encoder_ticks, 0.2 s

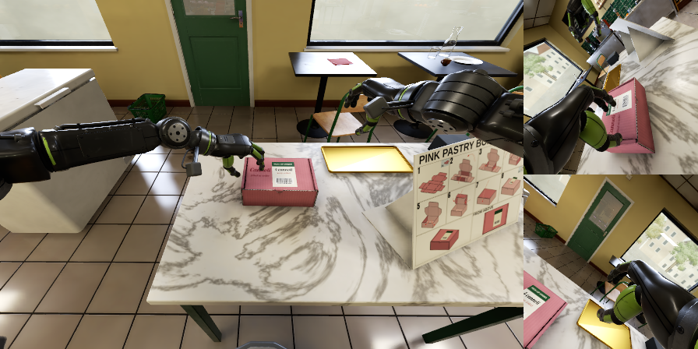R joints 100 62 -85 116 49 -55 58, 569 -220 302, 49 9 -87, 86 15 49, 60, tips 15 9 124, 24 84 126, 6 84 125, -10 40 66, -21 39 60. L joints 98 40 -106 94 122 -26 -40, 543 43 152, 20 -27 -94, -30 90 -32, 53, tips 12 -12 123, 27 -80 126, 3 -80 127, -10 -40 66, -21 -39 59. Torso joints 374. Base. Camera 106 0 548, 72 1 -69, 1 -100 0
3191,2757,1079,3365,2604,1422,2704,60,15,9,124,24,84,126,6,84,125,-10,40,66,-21,39,60,3162,2507,838,3117,3441,1756,1598,53,12,-12,123,27,-80,126,3,-80,127,-10,-40,66,-21,-39,59,374,0,0,2048

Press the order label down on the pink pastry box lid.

3192,2756,1079,3364,2606,1421,2703,60,15,9,125,24,85,126,6,84,125,-10,40,66,-21,39,60,3231,2578,784,3176,3400,1743,1629,53,13,-12,123,26,-81,126,5,-81,126,-10,-40,66,-21,-40,59,373,0,0,2048
